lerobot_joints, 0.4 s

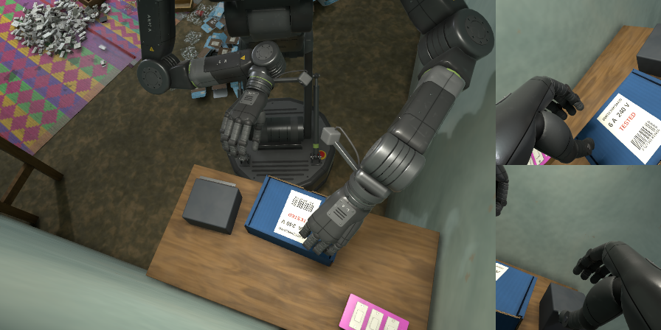R joints 30 15 -79 115 -50 -108 88, 410 -45 168, 67 -15 -73, 65 -37 67, 54, tips 14 8 125, 21 77 126, 4 77 126, -13 78 121, -27 80 109. L joints 64 29 -59 71 75 -63 -9, 589 111 182, -9 -8 -99, -72 69 1, 43, tips 14 -18 125, 21 -76 125, 4 -76 125, -12 -76 122, -28 -78 110. Torso joints 379. Base. Camera 763 60 865, -41 -13 -90, -4 99 -13
{"right_j1.pos": 30.5, "right_j2.pos": 15.1, "right_j3.pos": -79.1, "right_j4.pos": 114.8, "right_j5.pos": -49.6, "right_j6.pos": -108.3, "right_j7.pos": 87.9, "right_grip.pos": 56, "right_thumb_x.pos": 14.4, "right_thumb_y.pos": 8.2, "right_thumb_z.pos": 124.8, "right_index_x.pos": 21.1, "right_index_y.pos": 76.9, "right_index_z.pos": 125.6, "right_middle_x.pos": 4.4, "right_middle_y.pos": 77.2, "right_middle_z.pos": 125.7, "right_ring_x.pos": -12.7, "right_ring_y.pos": 78.1, "right_ring_z.pos": 121.3, "right_little_x.pos": -27.0, "right_little_y.pos": 79.9, "right_little_z.pos": 109.3, "left_j1.pos": 64.2, "left_j2.pos": 28.5, "left_j3.pos": -58.9, "left_j4.pos": 71.2, "left_j5.pos": 75.0, "left_j6.pos": -63.3, "left_j7.pos": -9.2, "left_grip.pos": 44, "left_thumb_x.pos": 14.4, "left_thumb_y.pos": -18.3, "left_thumb_z.pos": 124.6, "left_index_x.pos": 21.1, "left_index_y.pos": -75.5, "left_index_z.pos": 125.5, "left_middle_x.pos": 4.4, "left_middle_y.pos": -76.1, "left_middle_z.pos": 125.5, "left_ring_x.pos": -12.4, "left_ring_y.pos": -75.6, "left_ring_z.pos": 121.9, "left_little_x.pos": -27.6, "left_little_y.pos": -77.8, "left_little_z.pos": 109.5, "t1.pos": 378.6, "forward.pos": 0.0, "left.pos": 0.0, "turn_left.pos": 0.0}

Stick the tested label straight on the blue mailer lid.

{"right_j1.pos": 25.6, "right_j2.pos": 15.4, "right_j3.pos": -76.2, "right_j4.pos": 119.7, "right_j5.pos": -54.9, "right_j6.pos": -108.4, "right_j7.pos": 81.2, "right_grip.pos": 48, "right_thumb_x.pos": 14.7, "right_thumb_y.pos": 16.1, "right_thumb_z.pos": 124.8, "right_index_x.pos": 21.1, "right_index_y.pos": 77.0, "right_index_z.pos": 125.6, "right_middle_x.pos": 4.4, "right_middle_y.pos": 77.0, "right_middle_z.pos": 125.9, "right_ring_x.pos": -12.6, "right_ring_y.pos": 77.6, "right_ring_z.pos": 121.3, "right_little_x.pos": -27.0, "right_little_y.pos": 80.1, "right_little_z.pos": 109.3, "left_j1.pos": 66.1, "left_j2.pos": 26.7, "left_j3.pos": -57.9, "left_j4.pos": 67.0, "left_j5.pos": 74.5, "left_j6.pos": -61.9, "left_j7.pos": -8.3, "left_grip.pos": 44, "left_thumb_x.pos": 14.5, "left_thumb_y.pos": -18.2, "left_thumb_z.pos": 124.7, "left_index_x.pos": 21.0, "left_index_y.pos": -75.6, "left_index_z.pos": 125.4, "left_middle_x.pos": 4.4, "left_middle_y.pos": -75.1, "left_middle_z.pos": 125.5, "left_ring_x.pos": -12.4, "left_ring_y.pos": -75.6, "left_ring_z.pos": 121.9, "left_little_x.pos": -27.5, "left_little_y.pos": -77.9, "left_little_z.pos": 109.5, "t1.pos": 379.1, "forward.pos": 0.0, "left.pos": -0.1, "turn_left.pos": 0.0}
